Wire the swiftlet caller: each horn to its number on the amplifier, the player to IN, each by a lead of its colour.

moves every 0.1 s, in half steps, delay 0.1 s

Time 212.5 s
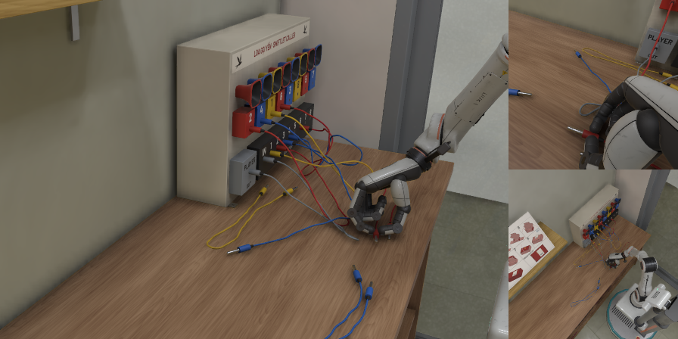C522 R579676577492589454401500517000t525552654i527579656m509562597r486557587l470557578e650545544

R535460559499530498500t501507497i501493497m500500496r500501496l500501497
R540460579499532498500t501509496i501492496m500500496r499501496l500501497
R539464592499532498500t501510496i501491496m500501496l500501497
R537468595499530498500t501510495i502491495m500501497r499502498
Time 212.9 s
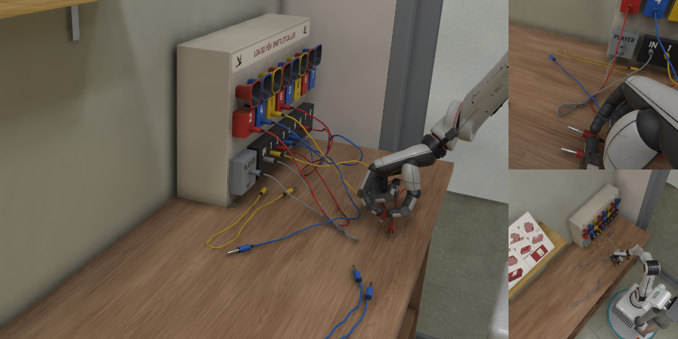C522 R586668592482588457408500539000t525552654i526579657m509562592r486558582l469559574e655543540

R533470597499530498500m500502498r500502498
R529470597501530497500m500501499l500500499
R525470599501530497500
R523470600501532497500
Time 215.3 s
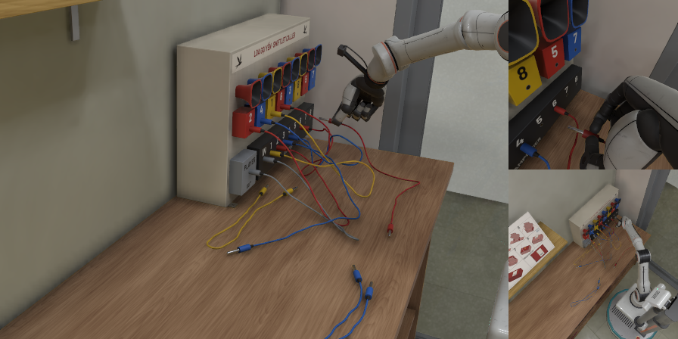C522 R560651688455589505528508596000t525552654i526579657m509564589r485561580l468559572e633561568

R463546506502512499500t501510495i502489494
R483526501
R496508500t500509496i501490495r500501499
Rt500506498i501494497m500500499
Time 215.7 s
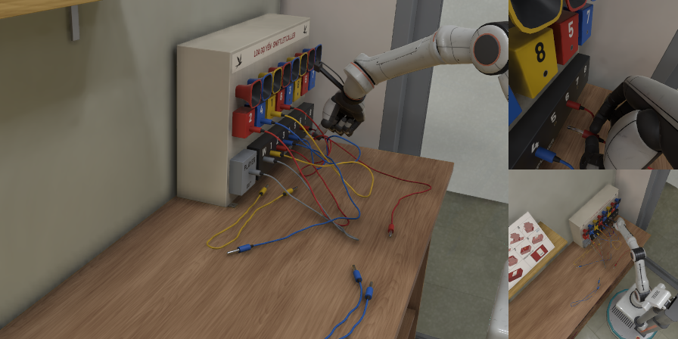C522 R553659690456589509535508593000t525552654i526579657m509564589r485561580l468559572e628565571

Rt500505498i501495498
hold
hold
R501496497
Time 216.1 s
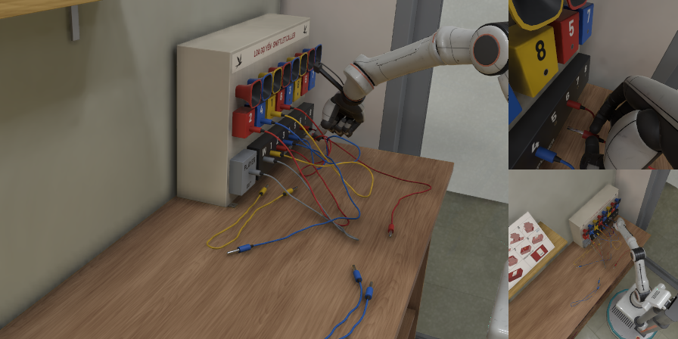C522 R553659690456589509535508594000t524551655i526579657m509564588r485561579l468560572e628565571

hold
hold
hold
R494496501497502488500
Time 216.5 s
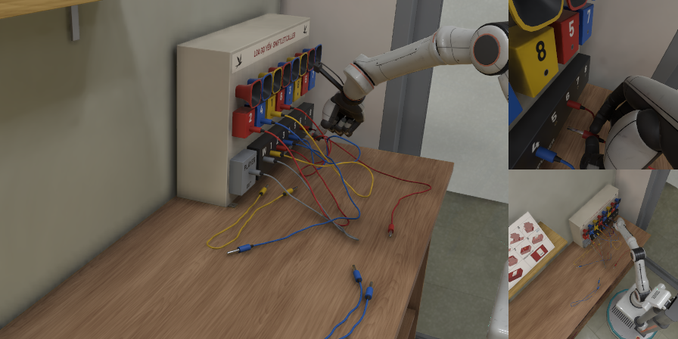C522 R553659690456589509535508594000t524551655i526579657m509564588r485561579l468560572e628565571

R486494502494506478500
R478494504495504485500t501506497i501493497m500500501
R477496507t501507497i501492496
R477496509501498502500t501509496
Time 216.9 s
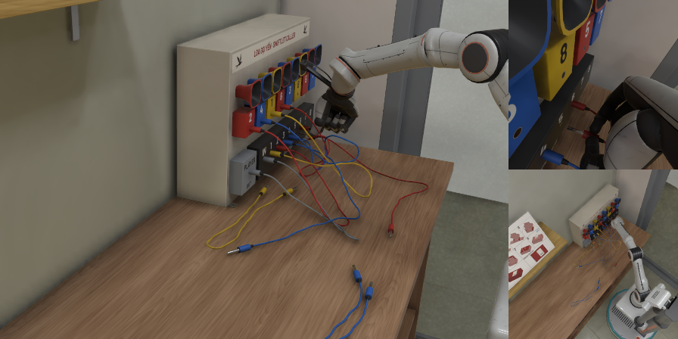C522 R550659692465594507538507592000t524551655i526579657m509564589r485561579l468560572e623571574

R478498506502496504500t500505498i501494497
R487498502
hold
hold
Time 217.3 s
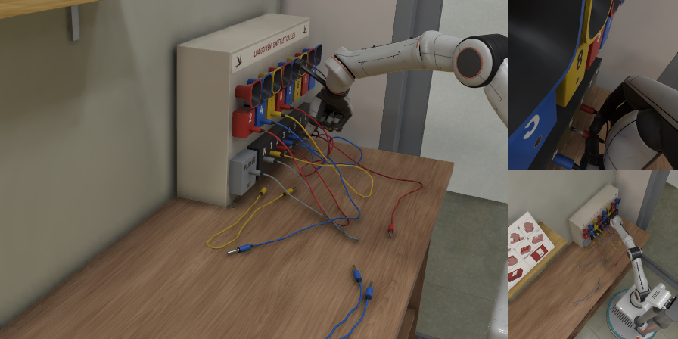C522 R547659693464593507536507593000t524551655i526579657m509564589r485561579l468560572e622573575

hold
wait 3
R499498498501500502500t501508497i502492496m500500501r500500501l501500501
R496498500502498504500t501511495i502489494
R495496503503496507500t501512495
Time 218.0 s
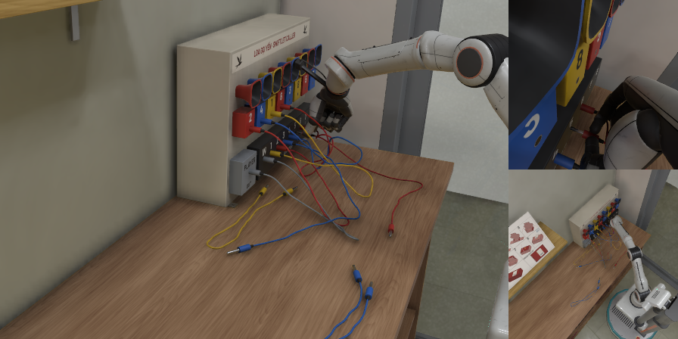C522 R546659693463593507536507593000t525552655i526579657m509564590r486561580l469560572e622573575

R495496503504496509500m500500499r500500499
R494496501503496507500
R491496500503498505500
R489496501t502513493i503486492
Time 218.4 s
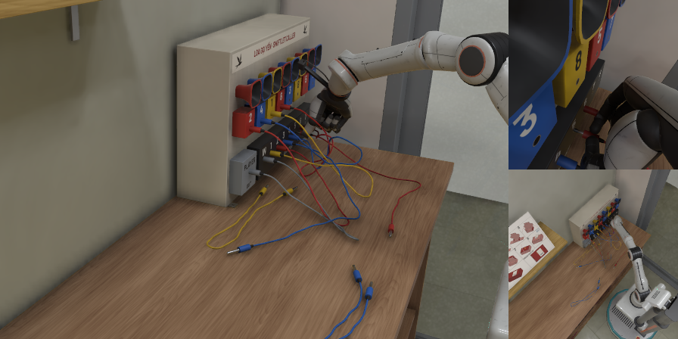C522 R545659693458591508532507594000t524552655i526579657m509564589r486561580l469560573e623572574

R489498501t502516492i503484491
R489498501t503518490i504482489
R487498502t503521489i504480488
R487498502t504523487i505478486
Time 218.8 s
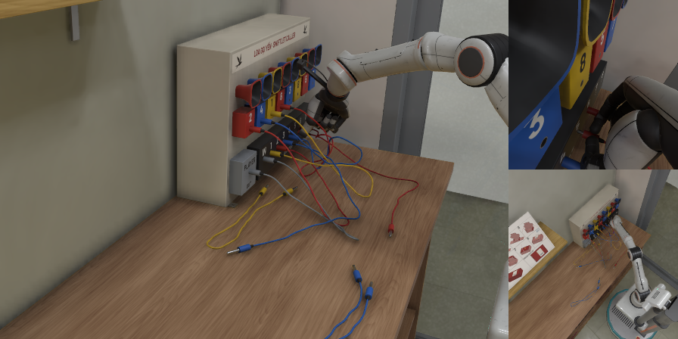C522 R543658694458590509533506594000t524552655i526578657m509564589r486561580l469560573e622573575

R487498502t504524487i505477485
hold
hold
R489500501499496503500
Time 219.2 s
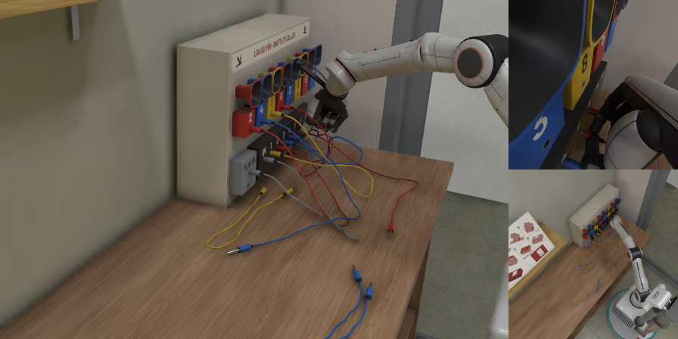C522 R543658694458590509534506594000t524552655i526578658m509564589r486561580l469560573e622573575

R487500502500496504500
R484500503500498504500
R482500504500498504500
R482500504501496506500
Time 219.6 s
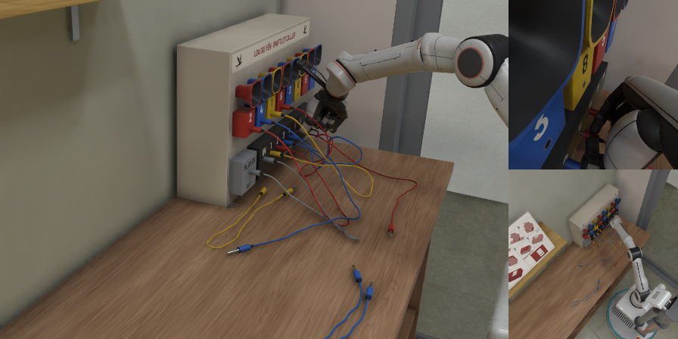C522 R542658695456589510534506594000t524552655i526578658m509564589r486561580l469560573e622573575

R484500503501496506500
R484500503
hold
R487500502499498503500
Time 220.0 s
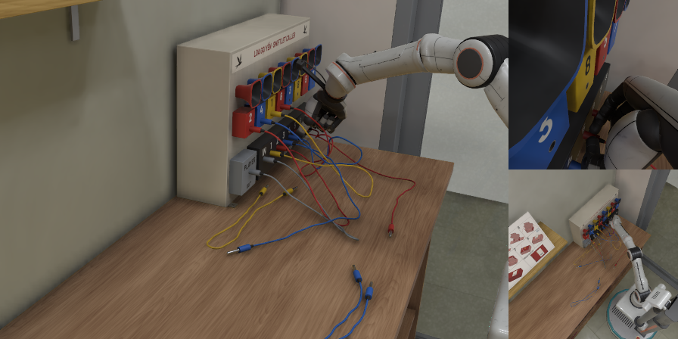C522 R540658695454588511533506594000t523552656i526578658m509564589r486561580l469560573e622573575

hold
hold
R496500500t503515492i503486491
R499498498500500500500t500503499i500498499
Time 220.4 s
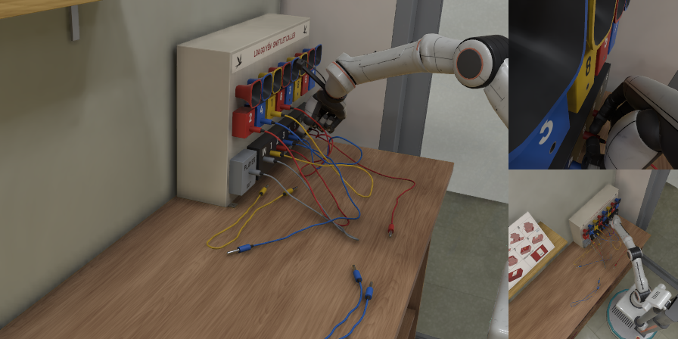C522 R540658695454588511533506594000t523552656i526578658m509564589r486561580l469560573e622573575

R502498499t500499500i500501500
Rt500498500i500502500
Rt500497500i500502500
R505500496t500497500i499503500
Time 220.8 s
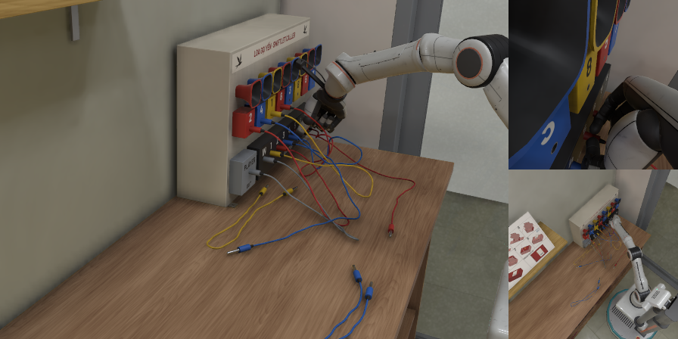C522 R540658695454588511533506594000t522550655i526579658m509564589r486561580l469560573e622573575

R506496495t501493500i499510499m500499505r500499502l501498503
R509488496t501489501i498514499m500499508r501495505l500498503
R512468497t501495499i498514499m500499508r500497508l501497508
R515448490500498500500t501500499m500500509r500499505
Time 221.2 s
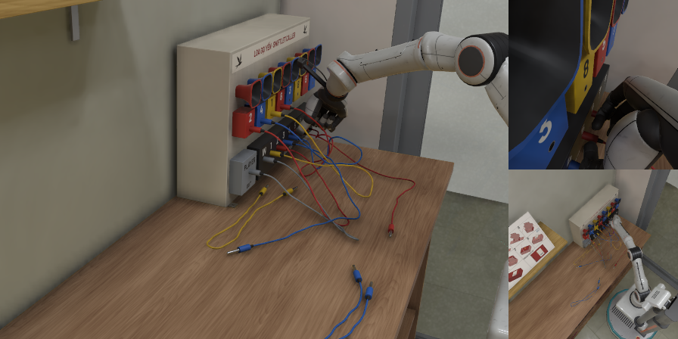C522 R542655695454588511533506594016t523541656i524593656m509563597r486557585l469557577e623571574

R517422474i500499500m500499508r500500503l500500504
R518412458500496500500i501495501r500500503l500500503
R514412440502492499500m500500503
R509424425500492500500r500500503l501500502
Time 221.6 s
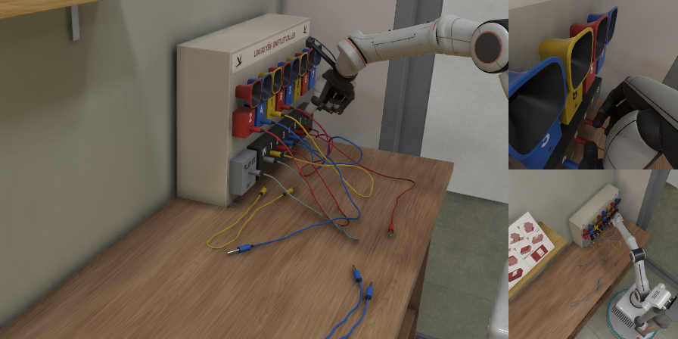C522 R545638687453588510530505595012t524543655i525591657m509562605r486557590l469556583e629560565

R501434413499492498500r500500503l501500502
R497446406499490498500r500500503
R494460399499488498500
R489468394499488498500
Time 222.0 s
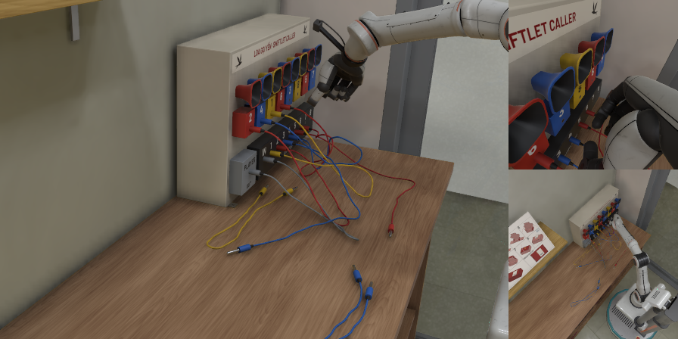C522 R545626666453588508523504597011t524543655i525590657m509562605r486557593l470556585e637550550

R488478395497488499500
R484486392497488499500
R482494393500488500500
R480500394500486500500
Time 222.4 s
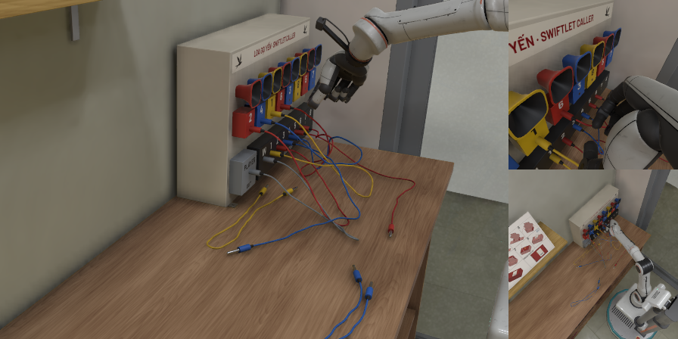C522 R542623644453588505516503599012t524543655i525590657m509562605r486557594l470556585e644544537

R480508392497486499500
R476512394497486499500
R474518395499486498500
R474524395500486500500
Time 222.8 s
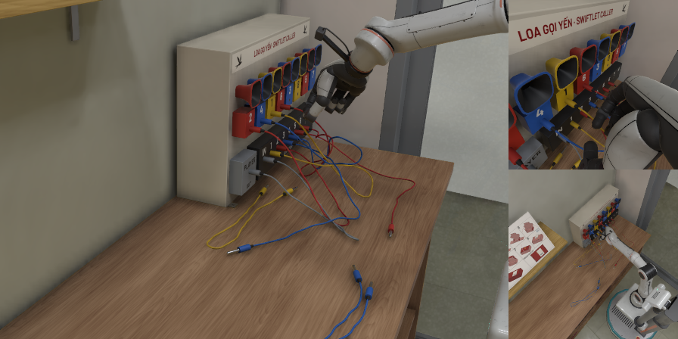C522 R537625621453588501506502600012t524543655i525590657m509562605r486557594l470556585e650542528

R473528398498486501500
R472532400497484499500
R470536404499484498500
R470540406500484500500
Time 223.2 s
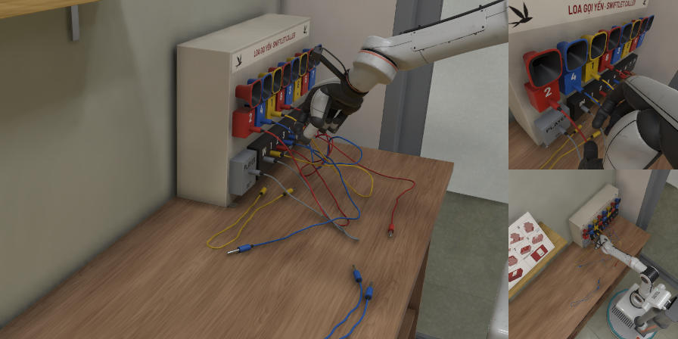C522 R531632599454588497496501600012t524543655i525590657m509562605r486557594l470556585e653541524

R469544406498484501500
R469548408498484501500
R469552411500484500500
R468556414500484500500
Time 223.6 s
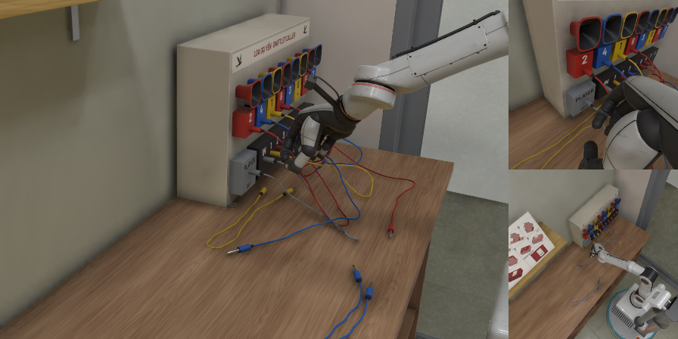C522 R524642578454589492485500599012t524543655i525590657m509562605r486557594l470556585e651541523

R465558417498482501500
R467562421498480501500
R468564429501480502500
R467568436501480502500
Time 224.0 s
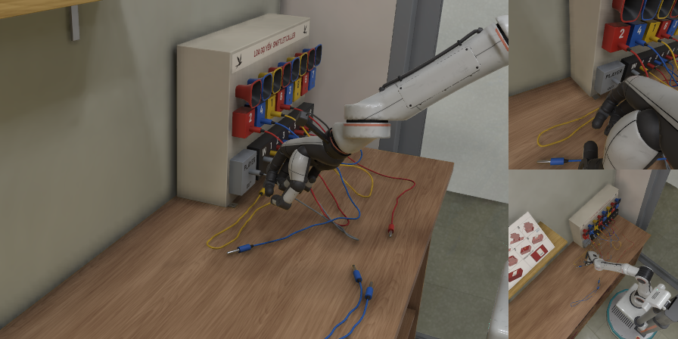C522 R516656561455589487471500596012t524543655i525590657m509562605r486557594l470556585e642543523

R471560454500482500500
R481544474498484501500
R490524489499490503500
hold
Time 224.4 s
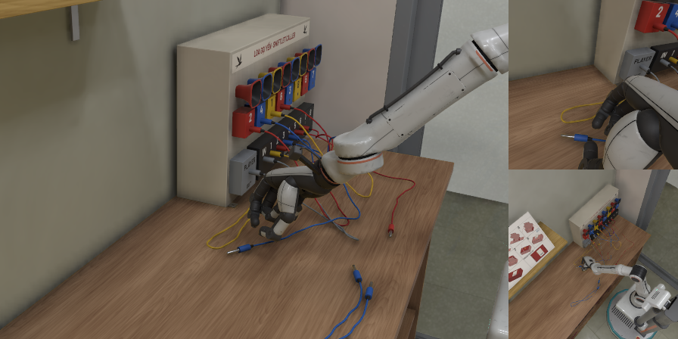C522 R511667553457589482461499592012t524543655i525590657m509562605r486557594l470556585e634545524

hold
hold
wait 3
R504498503
hold
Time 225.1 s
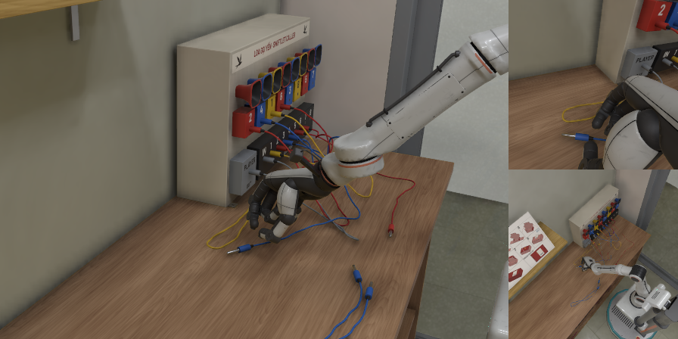C522 R512666554457588482461499592012t524543655i525590657m509562605r486557594l470556585e634545524

hold
hold
R489510505
R477524509499502498500
R473536508
